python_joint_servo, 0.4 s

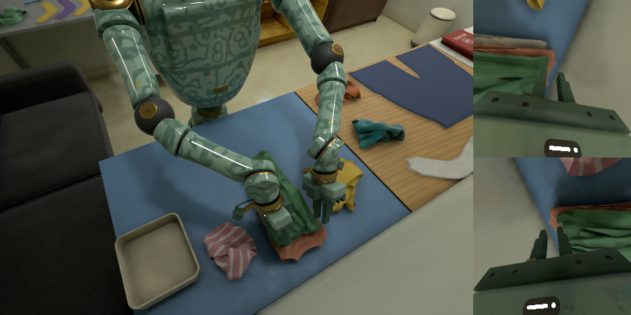R joints 70 7 -78 49 62 -58 -22, 683 -60 103, 55 15 -82, -84 10 -54, 20. L joints 71 10 -82 51 65 -56 -22, 682 70 102, 55 -15 -82, 84 9 54, 21. Torso joints 383. Base. Camera 773 -265 746, -49 27 -83, 45 89 2
right.servo_j([1.220, 0.129, -1.353, 0.848, 1.084, -1.015, -0.390])
right.gripper.move(0.020)
left.servo_j([1.247, 0.170, -1.430, 0.882, 1.139, -0.980, -0.388])
left.gripper.move(0.021)
torso.move(0.383)
base.move(0.000, 0.000, 0.000)

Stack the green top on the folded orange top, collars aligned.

right.servo_j([1.221, 0.143, -1.348, 0.872, 1.112, -1.057, -0.386])
right.gripper.move(0.016)
left.servo_j([1.250, 0.180, -1.425, 0.896, 1.175, -1.014, -0.403])
left.gripper.move(0.017)
